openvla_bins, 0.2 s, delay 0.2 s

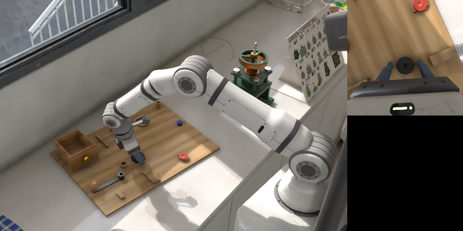R -130 144 1717, 31 65 69, 33 61 -72, 68. Base. Camera 1233, 2 -77 -64

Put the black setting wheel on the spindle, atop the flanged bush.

128 129 129 128 128 128 157 128 128 128
